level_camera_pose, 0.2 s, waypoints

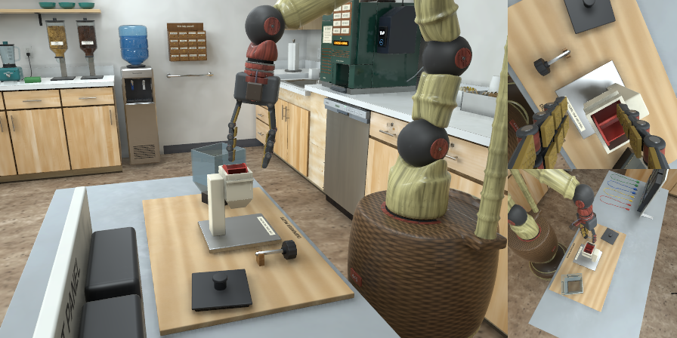R -13 266 926, -13 99 -4, -98 -12 15, 64. Camera 496, 0 31 95, 100 1 0
R497567482487599496402488515064

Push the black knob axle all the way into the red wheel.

R501569477483598494406485531064
